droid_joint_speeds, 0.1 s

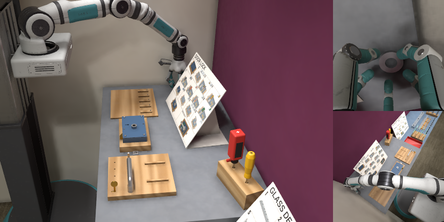R joints -24 78 50 0 51 7, 697 283 853, 0 0 -100, 96 29 0, 57, tips 0 -37 147, 35 -11 147, 21 29 147, -22 30 147, -35 -11 146. Torso joints 826. Base. Camera 360 -1421 1713, 14 85 -51, 99 -15 2

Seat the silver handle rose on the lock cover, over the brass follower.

[-0.01, 0.06, -0.08, 0.00, 0.02, 0.01, 0.64, 0.000, 0.000, 0.000, 0.000, 0.000, 0.000, 0.000, 0.000, 0.000, 0.000, 0.000, 0.000, 0.000, 0.000, 0.000, 0.000, 0.000, 0.000, 0.00]
